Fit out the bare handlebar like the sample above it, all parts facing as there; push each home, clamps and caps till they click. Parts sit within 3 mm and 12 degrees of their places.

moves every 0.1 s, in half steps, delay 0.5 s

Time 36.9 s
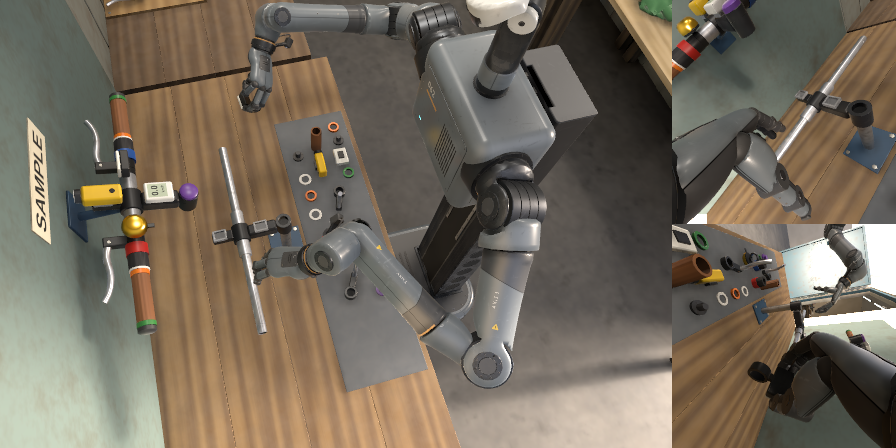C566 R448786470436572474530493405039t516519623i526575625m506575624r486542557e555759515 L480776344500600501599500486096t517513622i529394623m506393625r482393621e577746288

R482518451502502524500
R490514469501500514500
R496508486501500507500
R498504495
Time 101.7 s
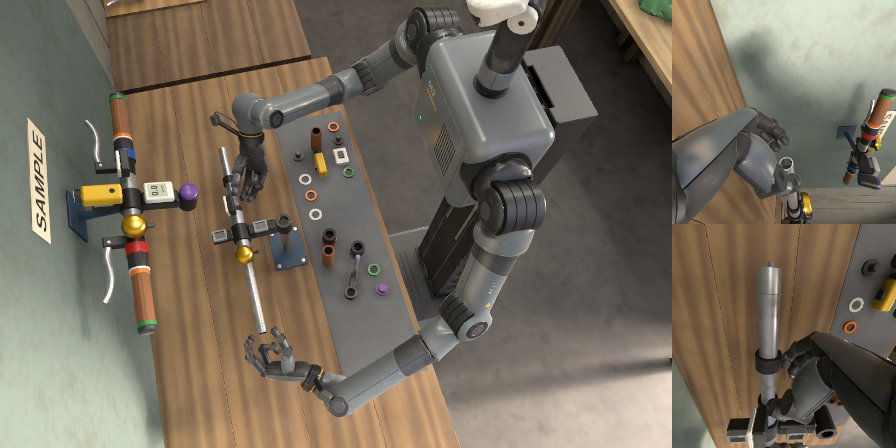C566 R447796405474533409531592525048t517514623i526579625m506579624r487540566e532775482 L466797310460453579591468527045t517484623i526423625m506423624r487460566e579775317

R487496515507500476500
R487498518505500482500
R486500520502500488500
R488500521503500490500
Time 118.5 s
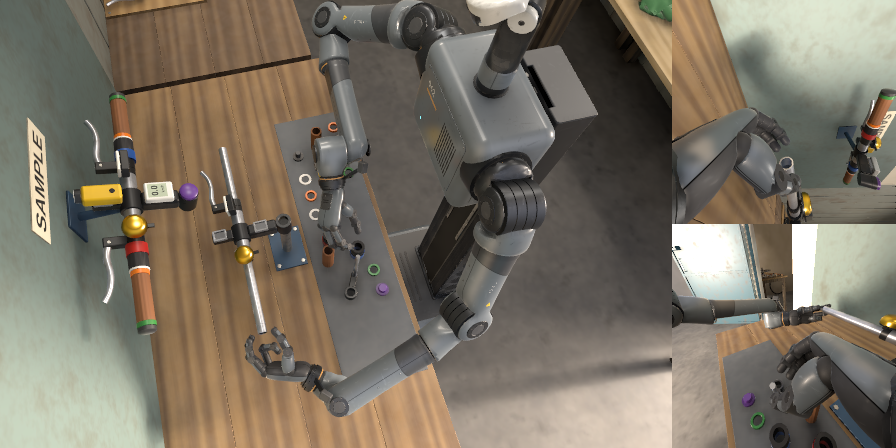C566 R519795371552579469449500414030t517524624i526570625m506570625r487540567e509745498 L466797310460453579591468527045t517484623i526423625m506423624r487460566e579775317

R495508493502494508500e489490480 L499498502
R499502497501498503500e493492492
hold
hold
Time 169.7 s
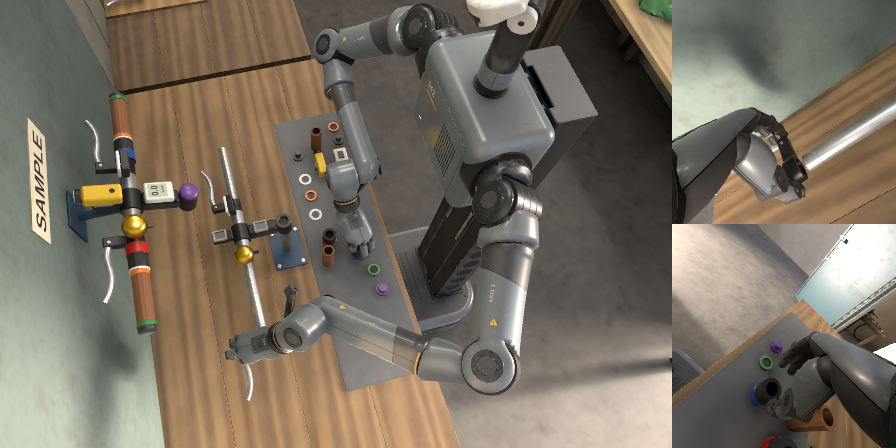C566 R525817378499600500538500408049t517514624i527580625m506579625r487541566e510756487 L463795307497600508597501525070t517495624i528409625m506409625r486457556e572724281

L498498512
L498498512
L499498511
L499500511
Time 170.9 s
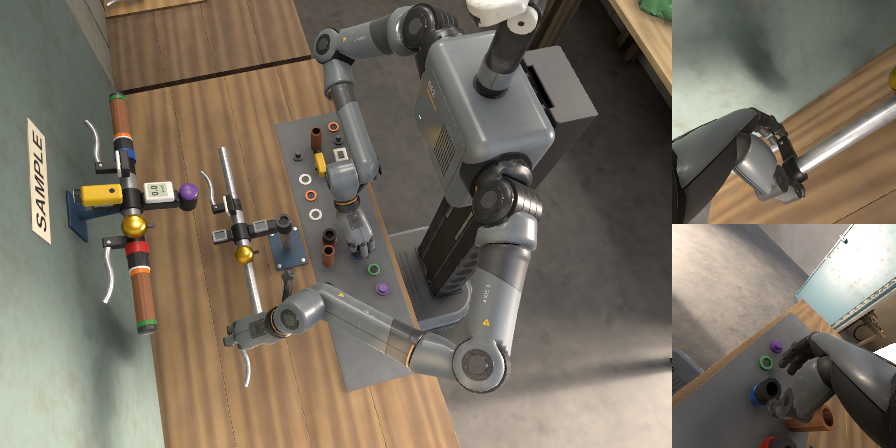C566 R525817378499600500538500408049t517514624i527580625m506579625r487541566e510756487 L461795314496600507597502525070t517495624i528409625m506409625r486457557e569727283

hold
L495498520500498500500
L490498542
L483498566
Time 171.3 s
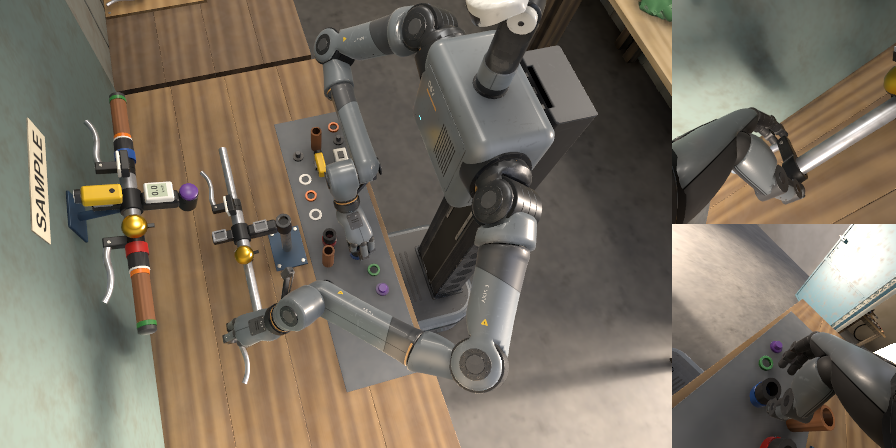C566 R525817378499600500538500408049t517514624i527580625m506579625r487541566e510756487 L461795315496600507597502525070t517495624i528409625m506409625r486457556e569728283

L480498580e458524522
L478498587e453524526
L479498585e453528531
L480498583e453528533
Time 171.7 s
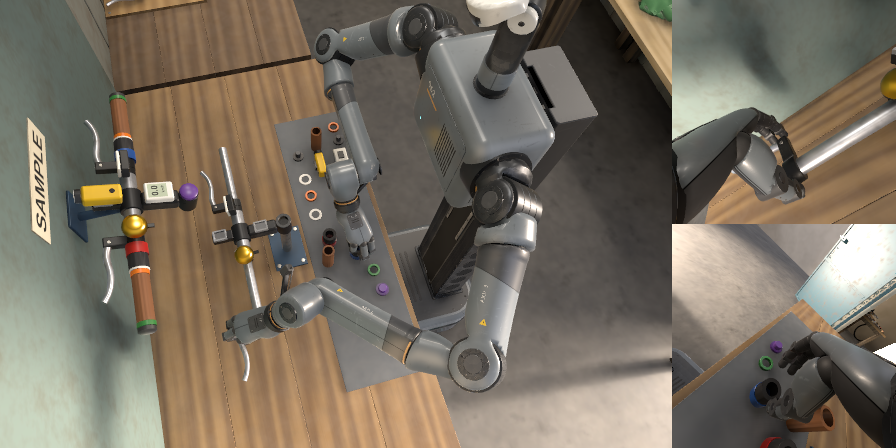C566 R525817378499600500538500408049t517514624i527580625m506579625r487541566e510756487 L460795318496600507597502526070t517495624i528409625m506409625r486457556e568729283

L482498577t501488500i500506501m500506500e458522534
L490500559500502500500t500496500i500502500m500502500e469516526
L497500542500504500500t500501500i500499500m500499500e482510515
L502500522502506501500t500502500i500499500m500499500e494504506
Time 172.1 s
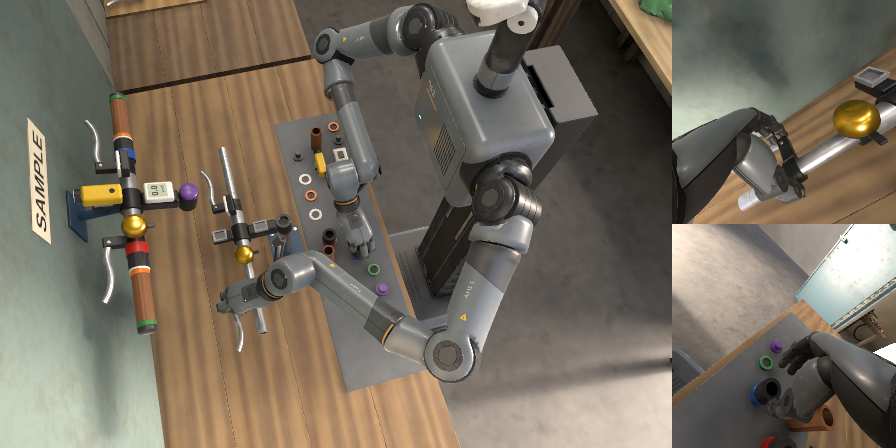C566 R525817378499600500538500408049t517514624i527580625m506579625r487541566e510756487 L455795335496600507597502526070t517495624i528409625m506409625r486457557e559734288

L506498506502508501500t500503500i500499500m500499500
L506498497500512500500t500502500
L506500494500518500500m500501500
L504500493500518500500
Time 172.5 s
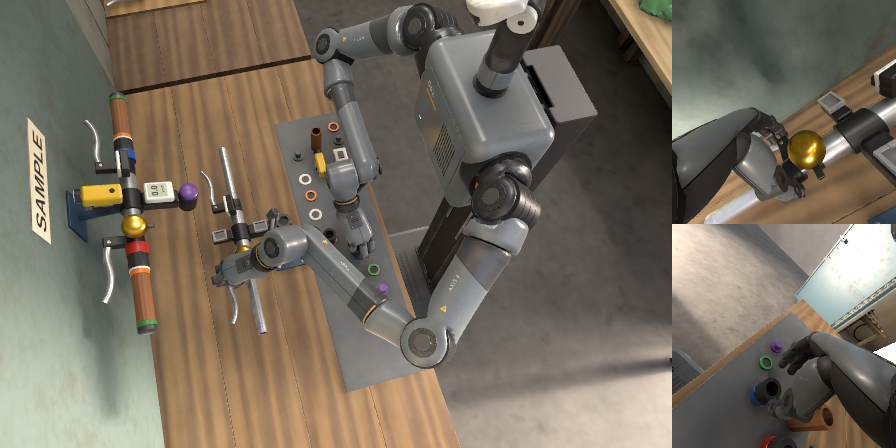C566 R525817378499600500538500408049t517514624i527580625m506579625r487541566e510756487 L452795350496600507597502525071t517495624i528407625m506407625r486457556e550739295

L503500495500514500500i500503501m500502500
L504498498500508500500
Li500504501m500502500
L503500499i500505501
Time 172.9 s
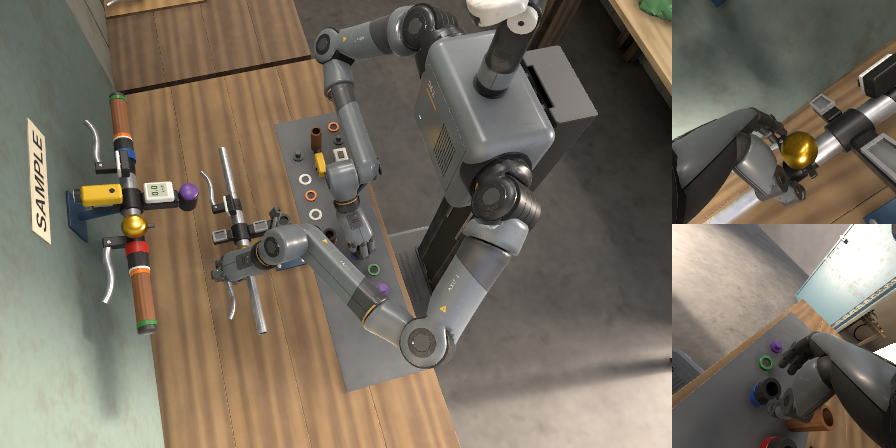C566 R525817378499600500538500408049t517514624i527580625m506579625r487541566e510756487 L452795351497600507598502518077t517497624i528404624m506405625r486457556e549739295

hold
Li499506501
hold
hold
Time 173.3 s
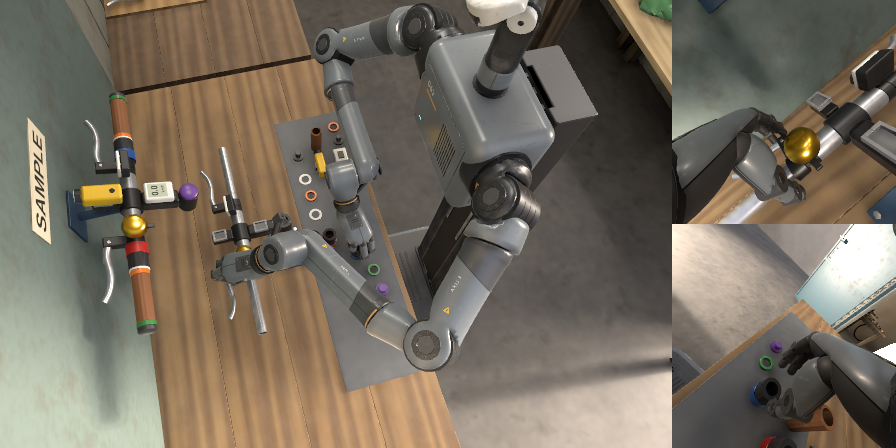C566 R525817378500600500538500408049t517514624i527580625m506579625r487541566e510756487 L452795350497600508600502509077t517498624i528403624m506405625r486457556e551738294

Lt500496500i500501500m500500499r500503510
Li500500499
Li500499500m500499500
Lt500497500i500501501
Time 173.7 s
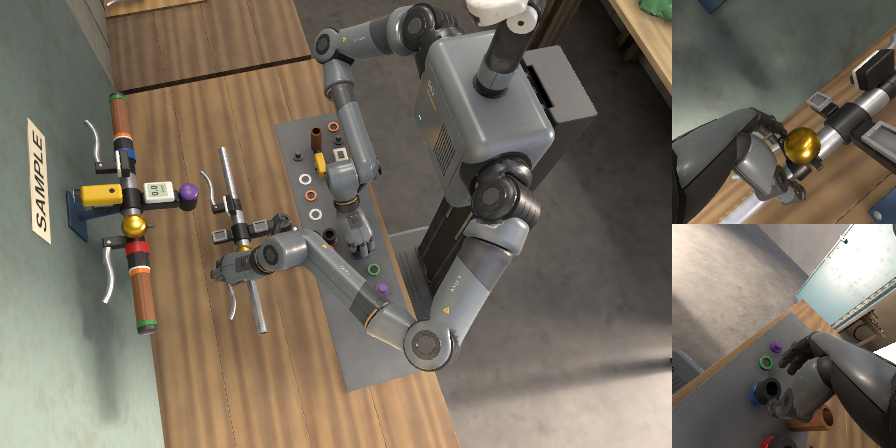C566 R525817378500600500538500408049t517514624i527580625m506579625r487541566e510756487 L452795350497600508600502509076t517498624i528404625m506406625r486457556e551738294

Lt500497500i500501501
Lt500497500
Lt500497500i500501500
Lt500497500
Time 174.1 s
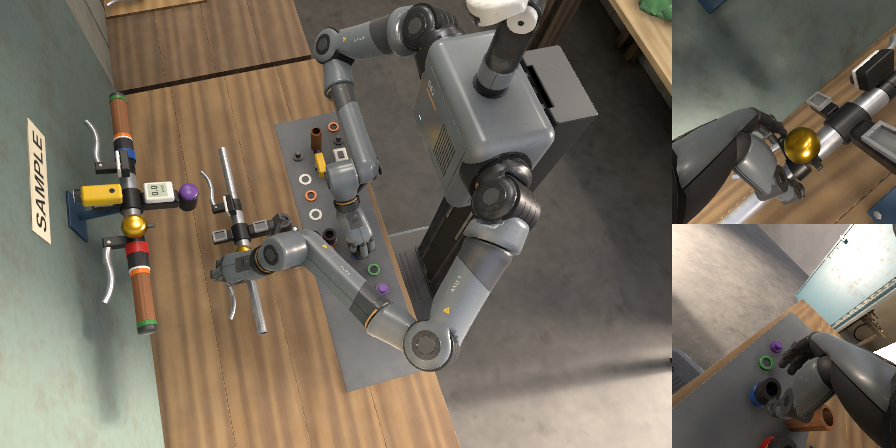C566 R525817378499600500538500408049t517514624i527580625m506579625r487541566e510756487 L452795350497600508600502509074t517495624i528403624m506406624r487460565e551738294

Lt500497500
Lt500497500
hold
Li500504501m500502500
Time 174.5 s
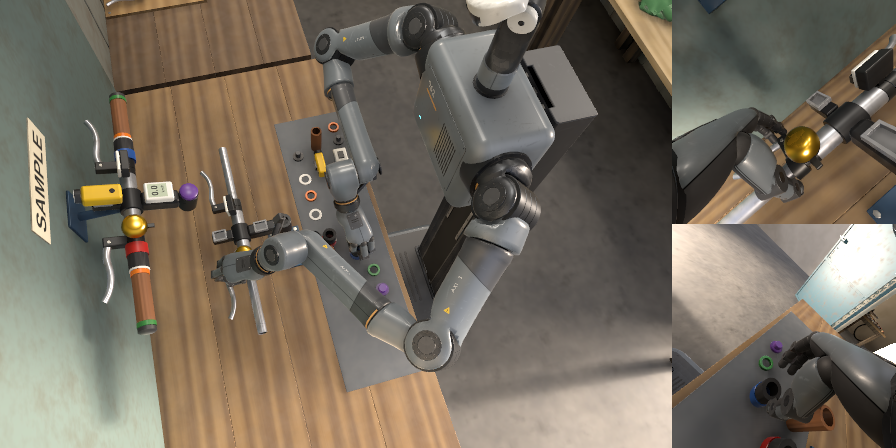C566 R525817378499600500538500408049t517514624i527580625m506579625r487541566e510756487 L452795350497600508600502509072t517492624i528402625m506405625r487460566e551738293

Lt501486499i499510502m500509500r500500498
Lt502474496i499516502m500515499r500500497
Lt502471494i499518502m500516499
Lt503470493i499519500m500516498r500500497
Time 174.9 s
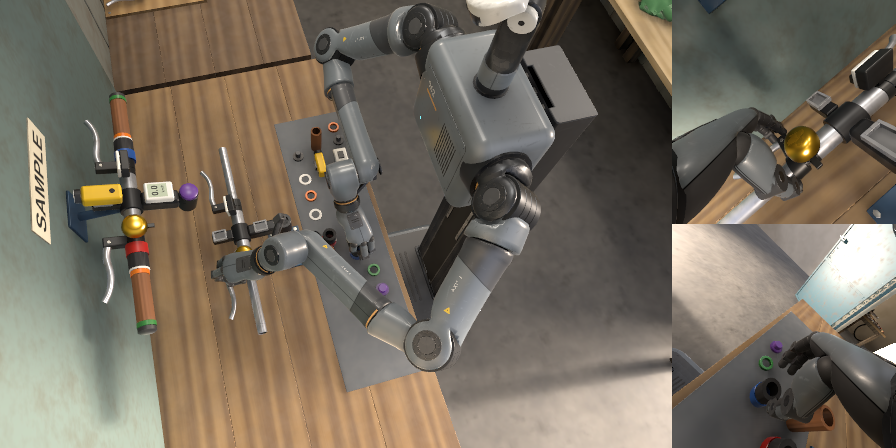C566 R525817378499600500538500408049t517514624i527580625m506579625r487541566e510756487 L453795350497600508600502509070t517489624i528401624m506405625r487460566e551738293

L501498503499500502500m500516498r500500497
L499500506
L498500512500494500500i499518501r500500497
L494500522502484501500
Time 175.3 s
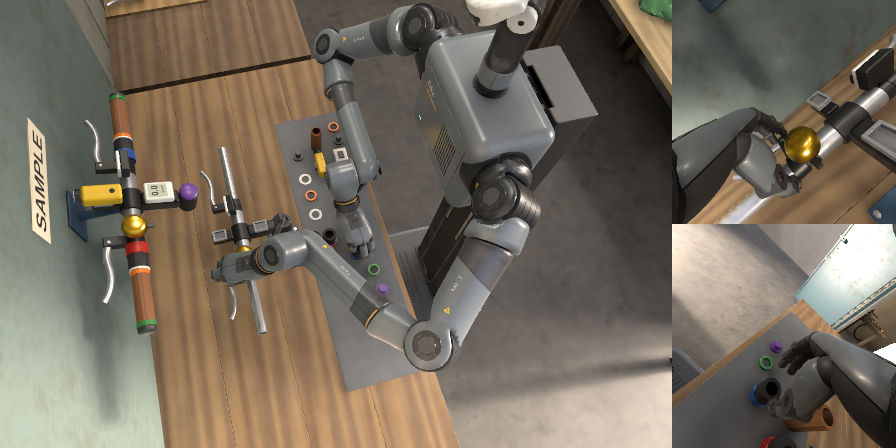C566 R525817378499600500538500408049t517514624i527580625m506579625r487541566e510756487 L452795350497600508600502509064t517486624i528403625m506407625r487460564e551738293

L492500530502478501500
L491500536502478501500t508470494i499516501r500499498
L490500542502476501500
L489500547503476502500t516469494r500499498
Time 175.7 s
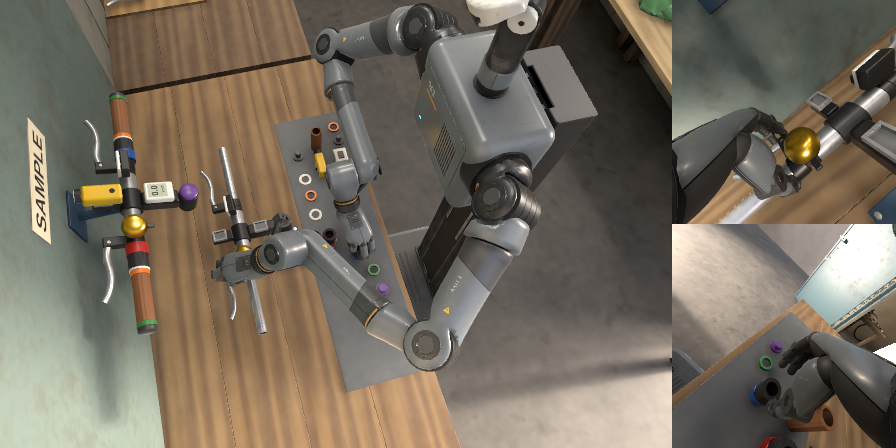C566 R525817378499600500538500408049t517514624i527580625m506579625r487541566e510756487 L452795350497600507599502511063t516486623i528405625m506408624r487460561e551738294

R496500507 L489498551503478502500t514470495i499514500r500499499e472516533
L491498552503482502500e472510530
L491498552503486502500
R497498514 L492498551
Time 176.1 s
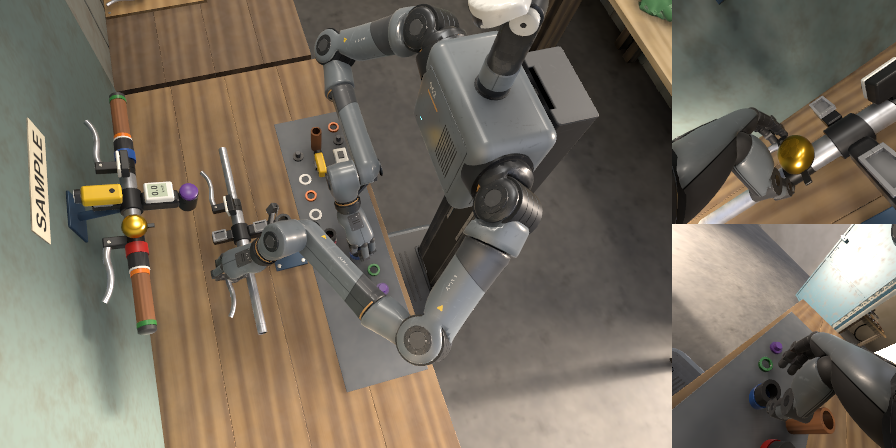C566 R525817377499600500538501408049t517514624i527580625m506579625r487541566e510756487 L451795353496600506596502527062t505486622i528408625m506408624r487459559e547741298

L494498543504504500500
R496500511498502499500 L496498532504514500500
L498498520503524499500
R497500510 L502498505501532498500
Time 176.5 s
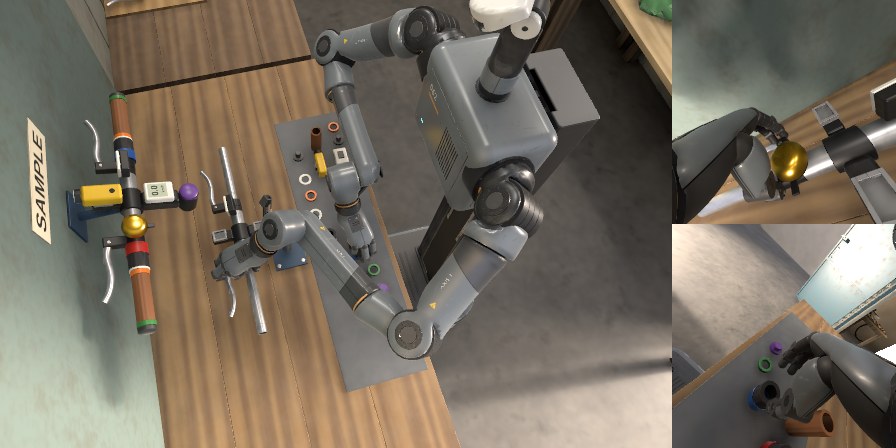C566 R525817377499600501539501408049t517514624i527580625m506579625r487541566e509756487 L451795354494600505591503541060t494484619i528410625m506406624r487458557e544744302

L504500498502532501500
L504500493502528501500
R501500503 L503500495502518501500t508469495m500515499r500499499
R501500498500498500500 L504500498501508503500t503469494i499516501m500514499
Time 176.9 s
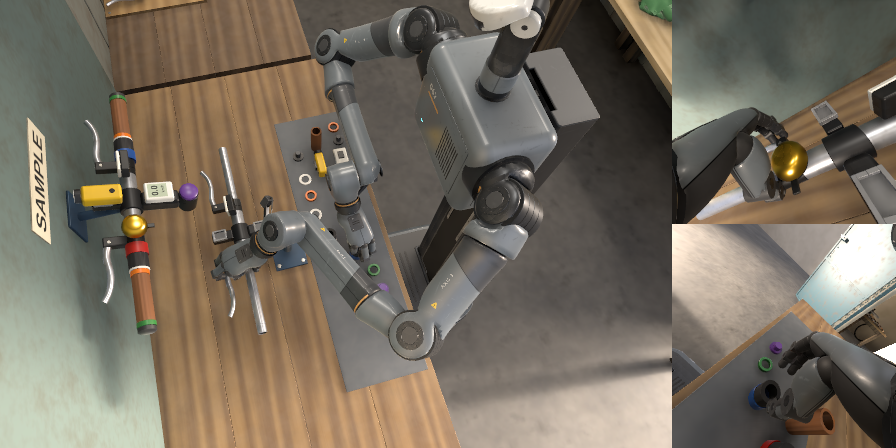C566 R525817377499600500538501407049t517514624i527580625m506579625r487541566e510756487 L451795354495600506594503535061t496485620i528409625m506406624r487458557e544743301

L503500499t500469493i499516501
L503500499
Lt498470493i500517501m501514499
R503502499 L501500498t499485498i500509501m500508500
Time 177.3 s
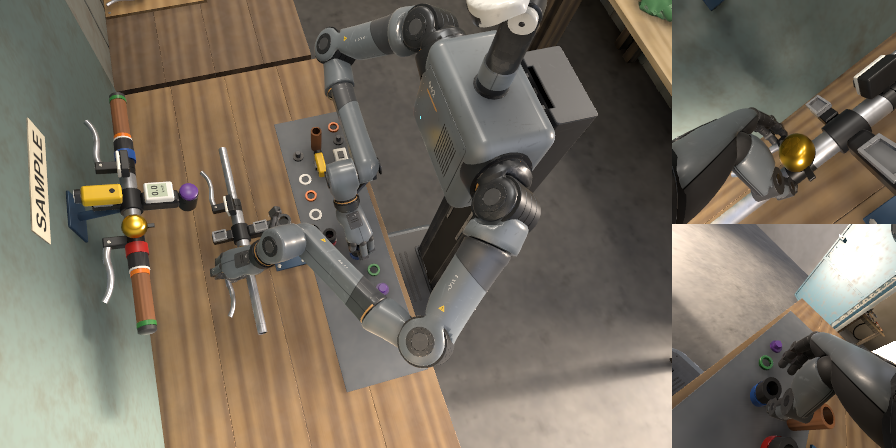C566 R525817378500600500537500407049t517514624i527580625m506579625r487541566e510756488 L451795352497600507599502515064t512488623i528406625m506409624r487458557e548739296

R504508498 Lt501500500i500501500m500501500
R501520498500498500500 Lt501501500i500499500m500499500
R501530498 Lt501502500i500499500m500499500
R501534498 Lt500502500i500498500m500498500
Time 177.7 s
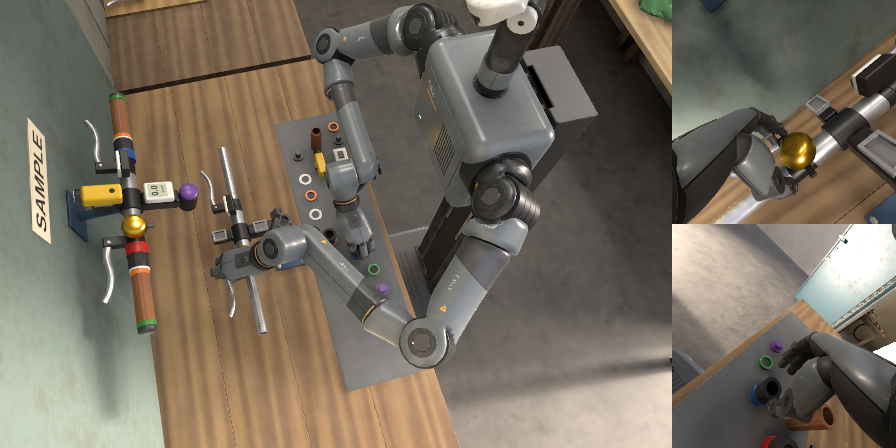C566 R525817378500600500538500407049t517514624i527580625m506579625r487541566e510756487 L452795352497600507599502514064t511487623i528405625m506408625r486457556e549739295

R501532498499500502500 Lt500502500i500498500m500498500
R500524500 L501500503t502511500i501493499m500492500r500501504
R500514500 Lt503517500i501492499m500489500r500503506
R500508500t500507500i500495500m500494500 Lt504514500m500492500r500502507
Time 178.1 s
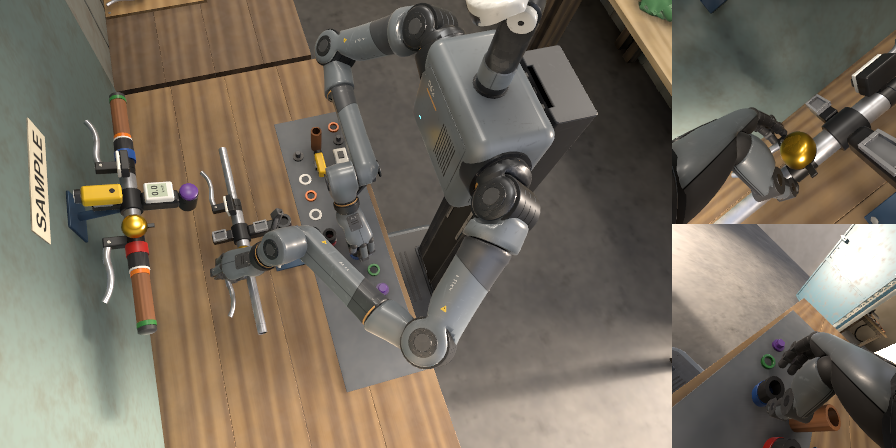C566 R525820378500600500539500408049t517514624i527580625m506579625r487541566e510757487 L452795352496600507599503513068t512489623i528403625m506406625r486457556e549739295

Li500498500m500498500r500501506
Ri500495500 Li500502501m500503500r500500504
Rt500505500i499495500m500494500 Li500503501m500504500r500500503
Rt500499500i499494500m500494500 Li500504501m500504500
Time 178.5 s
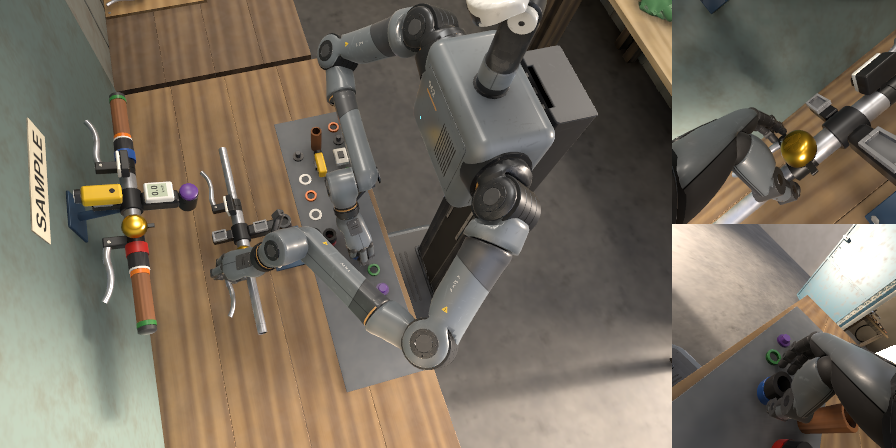C566 R525826378499600500539500408049t517514624i527580625m506579625r487541566e512759486 L452795352496600507599503513079t513495623i529398624m506401625r487458558e550739295

Ri499494500m500494500 Lt501500501i500504501m500503500
Ri499494500m500499500 Li500503500
Ri499494500 Li500498499
Rt501506499i500497499m500497499 Li500496498
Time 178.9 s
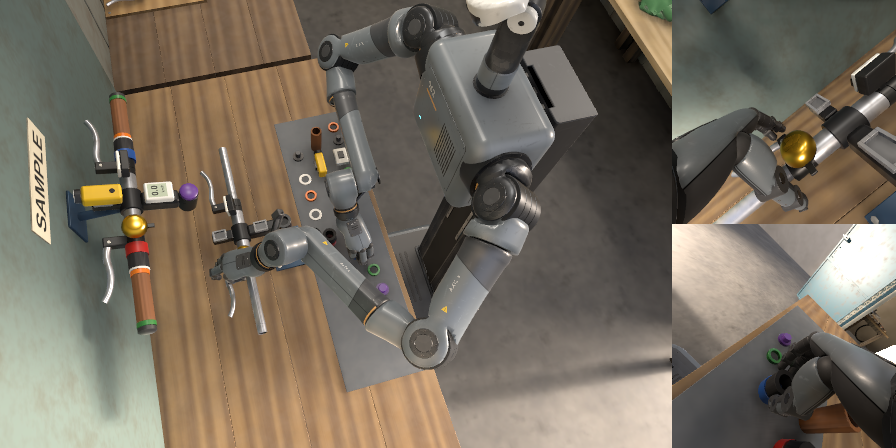C566 R525827378499600500539500408037t517520624i526575625m506574625r487541566e512759485 L452795352496600507599503513094t516506623i529395624m506397625r487460565e550739295

Rt501515497i500495498m500493497r500500498 Li500496497
Rt502518497i500494498m500491497r500500497 Li501496497
Rt501517497i499493498 Li500500498
R500496500t501518496i499491498m500492497r500500497 L500496500i500501500
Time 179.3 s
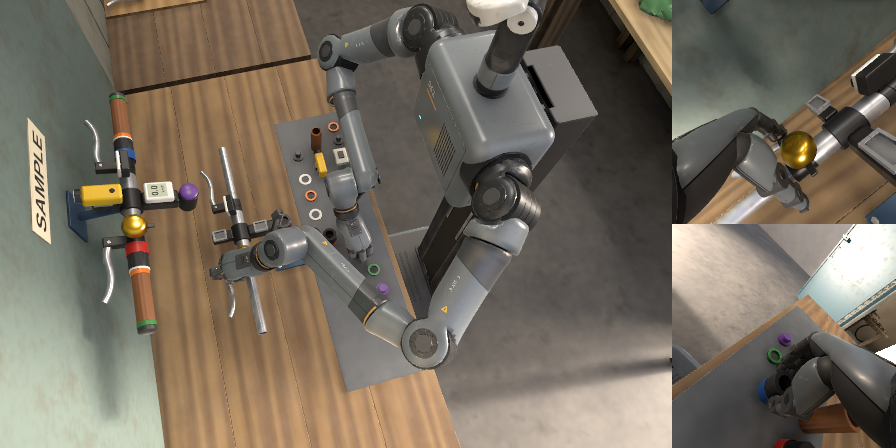C566 R525827378499600500539500408034t516518624i525568625m506569625r487541566e512759485 L452795352496600507599503513089t517507624i528402626m506401625r487460566e550739295

R500492500m500491497r500500497 L501492498i500502501
R498484503 L504484493
R496472507500502496500r500500497 L508474482
R488456516501506489500 L519466467502502504500t500496500i499508501m500505500
